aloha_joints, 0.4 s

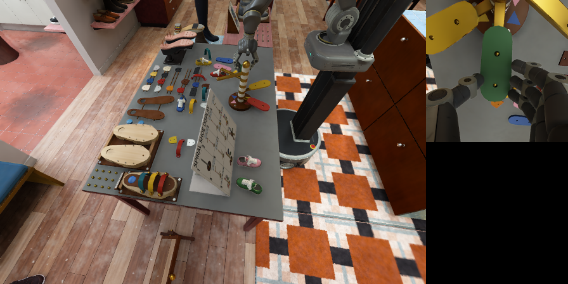R joints 0 27 6 121 -14 37 3, 511 43 178, 0 0 -100, 100 -5 0, 44, tips 0 -35 176, 30 32 178, 0 33 178, -30 33 178. Torso joints 826. Base. Camera 616 1067 858, 6 -54 -84, -100 -8 -1
[0.000, 0.475, 0.107, 2.112, -0.251, 0.644, 0.054, 0.29, 0.000, -0.035, 0.176, 0.030, 0.032, 0.178, 0.000, 0.033, 0.178, -0.030, 0.033, 0.178, 0.826, 0.000, 0.000, 0.000]

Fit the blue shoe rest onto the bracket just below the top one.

[0.067, 0.446, 0.128, 2.081, -0.273, 0.717, -0.098, 0.29, 0.000, -0.036, 0.176, 0.030, 0.033, 0.178, 0.000, 0.033, 0.178, -0.030, 0.032, 0.178, 0.826, 0.000, 0.000, 0.000]
